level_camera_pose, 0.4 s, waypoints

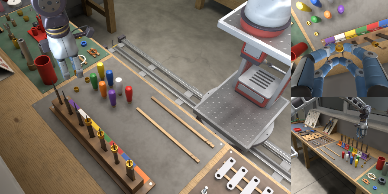R -220 558 542, 0 100 0, 46 0 -89, 13, tips 18 -14 146, 18 15 146, -18 4 146, -18 -7 146. Camera 786, 0 78 63, 100 0 0
R445639386500600500546500411013t500500500i500500500m500500500r500500500

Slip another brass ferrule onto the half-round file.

R444645364500600500569500427000t500514494i500481491m500481489r500519490
